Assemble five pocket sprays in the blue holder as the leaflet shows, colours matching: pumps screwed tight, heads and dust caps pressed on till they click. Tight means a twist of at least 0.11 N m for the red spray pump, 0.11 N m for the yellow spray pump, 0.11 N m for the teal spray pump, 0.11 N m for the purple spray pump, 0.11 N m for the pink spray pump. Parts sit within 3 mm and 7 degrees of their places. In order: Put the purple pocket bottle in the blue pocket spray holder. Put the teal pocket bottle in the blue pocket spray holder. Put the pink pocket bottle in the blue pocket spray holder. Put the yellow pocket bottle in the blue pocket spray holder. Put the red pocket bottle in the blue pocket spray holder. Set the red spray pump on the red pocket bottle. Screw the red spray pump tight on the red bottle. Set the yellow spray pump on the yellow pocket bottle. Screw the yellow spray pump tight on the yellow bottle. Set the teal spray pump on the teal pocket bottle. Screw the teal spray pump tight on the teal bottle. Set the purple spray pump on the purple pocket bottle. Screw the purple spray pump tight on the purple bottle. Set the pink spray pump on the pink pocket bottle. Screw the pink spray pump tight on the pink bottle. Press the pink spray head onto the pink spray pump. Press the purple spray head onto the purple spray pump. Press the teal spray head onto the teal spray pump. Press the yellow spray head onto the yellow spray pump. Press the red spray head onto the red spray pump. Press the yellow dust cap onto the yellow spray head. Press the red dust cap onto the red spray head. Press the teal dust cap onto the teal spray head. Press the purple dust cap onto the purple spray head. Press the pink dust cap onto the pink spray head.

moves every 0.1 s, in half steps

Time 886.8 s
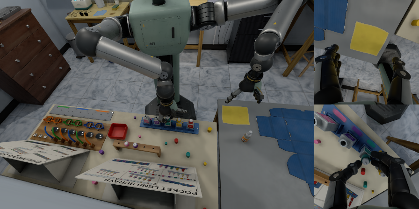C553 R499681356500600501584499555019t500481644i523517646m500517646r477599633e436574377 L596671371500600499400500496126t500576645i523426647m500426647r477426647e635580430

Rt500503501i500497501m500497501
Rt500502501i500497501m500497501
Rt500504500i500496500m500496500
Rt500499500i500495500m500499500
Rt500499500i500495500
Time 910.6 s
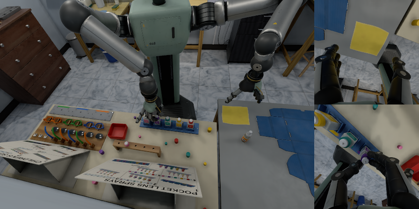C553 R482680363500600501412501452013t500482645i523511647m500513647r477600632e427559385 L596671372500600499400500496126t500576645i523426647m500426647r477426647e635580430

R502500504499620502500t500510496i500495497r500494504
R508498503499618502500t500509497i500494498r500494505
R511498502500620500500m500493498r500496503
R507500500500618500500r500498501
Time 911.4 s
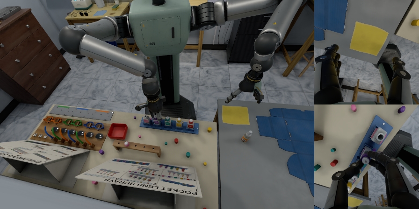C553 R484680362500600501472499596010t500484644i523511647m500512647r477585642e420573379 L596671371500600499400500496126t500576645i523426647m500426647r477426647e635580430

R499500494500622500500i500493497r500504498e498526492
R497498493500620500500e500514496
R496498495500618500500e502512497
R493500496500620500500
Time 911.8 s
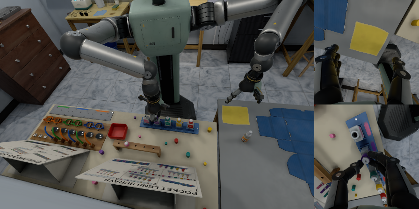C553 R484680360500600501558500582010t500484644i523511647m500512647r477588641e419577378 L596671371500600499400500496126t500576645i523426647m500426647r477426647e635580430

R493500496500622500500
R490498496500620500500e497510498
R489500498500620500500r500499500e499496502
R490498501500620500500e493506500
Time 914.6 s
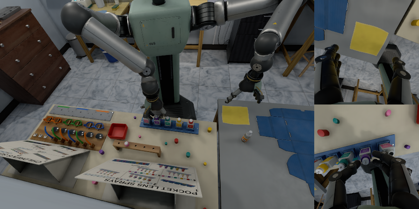C553 R483681363500600501403500525028t500476645i523522647m500522647r477598633e431557386 L596671371500600499400500496126t500576645i523426647m500426647r477426647e635580430

R490498501500382500500t500501500i500499500m500498500
R491498499500382500500t500504500i500495500m500495500e525478513
R490498496500380500500t500505500i500494500m500494500e528478515
R494498499500416500500t500505500i500494500m500494500e520486510
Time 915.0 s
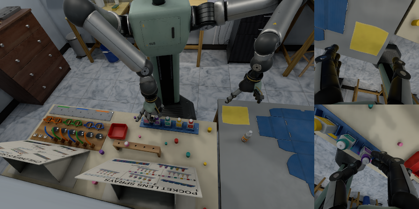C553 R481681362499600501419500441022t500479645i523518647m500518647r477598633e435552389 L596671371500600499400500496126t500576645i523426647m500426647r477426647e635580430

R496498500500462500500t500505500i500494500m500494500
Rt500505500i500494500m500494500
Rt500502500i500494500m500496499
Rt500499500i500494500m500499499
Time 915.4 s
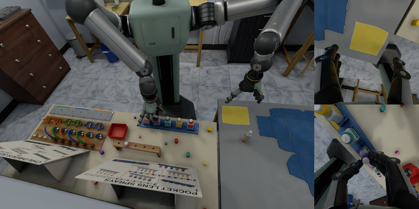C553 R481681362499600501430500428014t500482645i523512647m500514648r477598633e436551389 L595671371500600499400500496126t500576645i523426647m500426647r477426647e635580430

R502500504498536499500t500503499i500498499m500496499e467530482
R506500506498582499500t500508497i500497498m500494498r500503498e425574458
R504500505501610498500t500511496i500496497m500492497r500499501e423590457
R502500504500618500500i500495497m500492497r500495504
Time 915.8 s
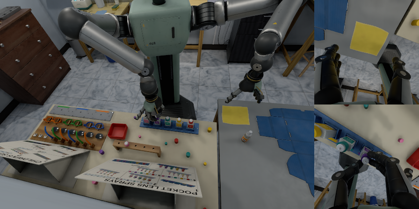C553 R482681363500600501404501471012t500484645i523511647m500513647r477599633e424563383 L595671371500600499400500496126t500576645i523426647m500426647r477426647e635580430

R505500503500618500500r500493506
R510498504500616500500i500494497r500493505
R507498500500616500500
R504500498500614500500
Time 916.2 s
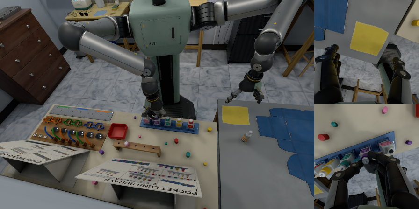C553 R484681363500600501416500555011t500484644i523511646m500512647r477589640e421570380 L596671372500600499400500496126t500576645i523426647m500426647r477426647e635580430

R503500495500618500500i500494498r500501500e499524490
R503500495500618500500
R503498495500616500500
R499498494500616500500r500499500e501520494
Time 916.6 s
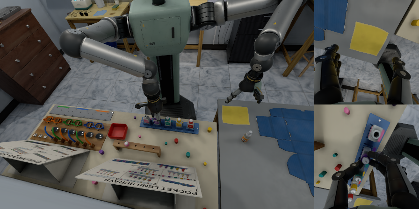C553 R485681361500600500488500599010t500484644i523511646m500512647r477588640e420576378 L596671371500600499400500496126t500576645i523426647m500426647r477426647e635580430

R497500493500616500500r500497502e502510497
R496500495500616500500
R494498494500616500500r500496502
R492498495500616500500r500499500e493522496
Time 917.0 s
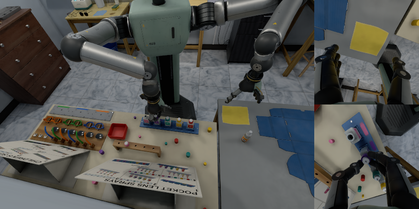C553 R484681360500600500569500572010t500484644i523511646m500512647r477585642e418580378 L596671371500600499400500496126t500576645i523426647m500426647r477426647e635580430

R492500497500616500500e500500500
R491500499500618500500r500498501e497498501
R490498501500614500500r500496502e496506500
R490498501500616500500t500507498m500494498e494500501
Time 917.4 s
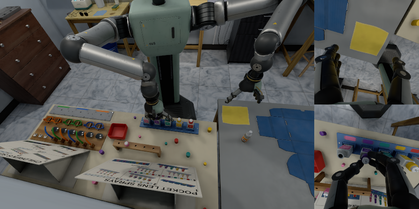C553 R483681359500600501600500495010t500484644i523511646m500512647r477583643e417580378 L596671371500600499400500496126t500576645i523426647m500426647r477426647e635580430

R492498502500582500500t500503499i500497499m500497499r500500499e499496502
R496498502500530500500t500499500i500501500m500501500r500503498
R501498503500470500500
R506498501500420500500i500501500m500501500e513484501
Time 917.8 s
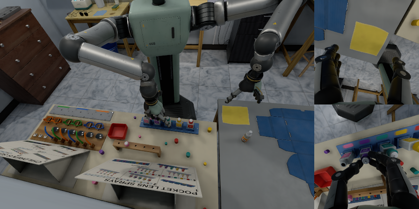C553 R482681359500600501595501469013t500483645i523513647m500514647r477584642e417579378 L596671371500600499400500496126t500576645i523426647m500426647r477426647e635580430

R508500503500390500500t500499500i500501500m500501500r500501500
R507498504500380500500t500498500i500502500m500502500e520474503
R507498507501380498500t500494500i500506500m500506500r500503498e518472504
R505498508501378498500t500494500i500507500m500507500r500510494e517472506
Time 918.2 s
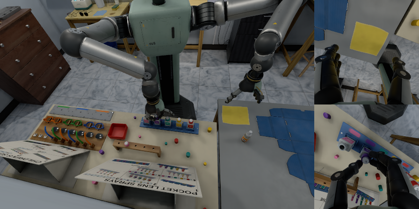C553 R484681359500600501586500551018t500480645i523515647m500516647r477585642e421574379 L596671371500600499400500496126t500576645i523426647m500426647r477426647e635580430

R504500509500378500500t500496500r500513491e517476506
R502498508498384499500t500499500r500512491e517476506
R500498507498414499500r500505496
R499498506500464500500r500506495
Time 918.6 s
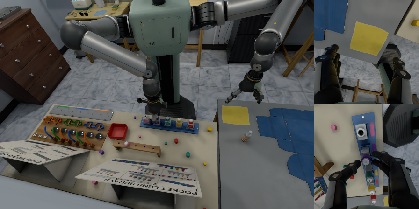C553 R485681361500600501524499597027t500477645i523521647m500521647r477596635e424569380 L596671371500600499400500496126t500576645i523426647m500426647r477426647e635580430

Rr500507494
Rr500504496
Rt500501500i500499500m500498500r500502498
Rt500502499i500498499m500498499
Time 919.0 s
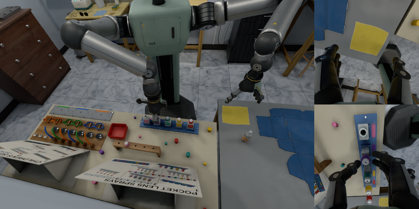C553 R485681361500600501520499598027t500477645i523521647m500521647r477602630e424568380 L596671371500600499400500496126t500576645i523426647m500426647r477426647e635580430

R500498500500502500500t500506498i500495498m500494498r500499501
Rt500502500i500498500m500497500r500501499
Rt500504501i500496501m500496501
Rt500503501i500497501m500497501r500501499
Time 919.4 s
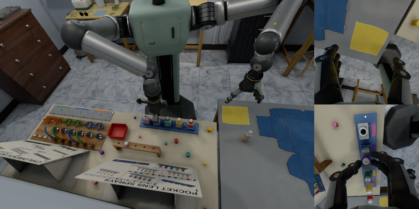C553 R485681360500600501521499598019t500480645i523518646m500517647r477602629e424569380 L596671371500600499400500496126t500576645i523426647m500426647r477426647e635580430

Rt500504500i500495500m500495500
Ri500494500m500494500
Rt500499500i500495500m500499500
Rt500499500i500495500m500500499
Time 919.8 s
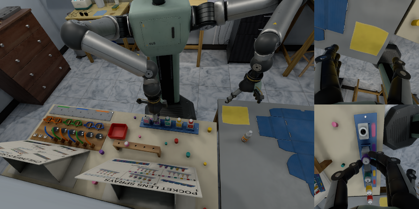C553 R485681360500600501521499598015t500482645i523512647m500514648r477602629e424569380 L596671371500600499400500496126t500576645i523426647m500426647r477426647e635580430

Rt500503499i500498499m500495498
Rt500516493i500490495m500486494r500496503
R497500501498502499500t500525488i500483491m500480491r500494505
R497500501498528499500m500481492r500494505
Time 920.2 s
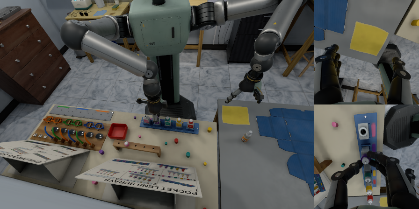C553 R485681360500600501521499598010t500484644i523509646m500512646r477599632e424569380 L596671371500600499400500496126t500576645i523426647m500426647r477426647e635580430

R497498498500564500500r500494505
R496498495500586500500i500483492r500494505
R496498495500592500500t500525488i500481491m500479491r500493505e492520495
R493498496500592500500t500527485i500478489m500477489r500493504
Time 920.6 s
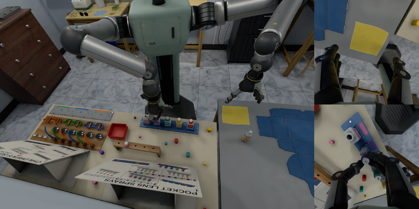C553 R484681359500600501570500571009t500485644i523509646m500511646r477592637e422573379 L596671371500600499400500496126t500576645i523426647m500426647r477426647e635580430

R492498497500592500500t500524487i500481490m500479490r500493504
R494498501500566500500t500522489i500481491m500482492r500493504
R496498502500528500500t500525487i500479490m500479490r500493504
Rt500528484i500477487m500477488r500493504
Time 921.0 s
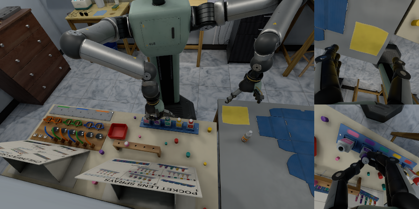C553 R484681358500600501595500532007t500486643i523509646m500510646r477584642e420576378 L595671371500600499400500496126t500576645i523426647m500426647r477426647e635580430

Rm500476488
Rt500525486i500479489m500479489r500497501
Rt500512495i500490496m500490496r500501500
Rt500499500i500500501m500501500r500503499
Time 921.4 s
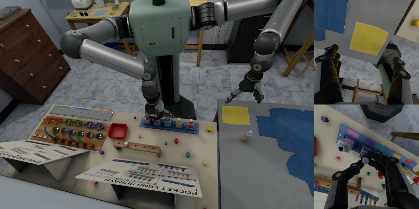C553 R484681359500600501595500532008t500485644i523510646m500511646r477580644e420576378 L596671371500600499400500496126t500576645i523426647m500426647r477426647e635580430

Ri500501500
hold
Rt500500499i500501499m500500499
Rt500499499i500502499m500501499
Rt500495500i500507500m500506500r500503498
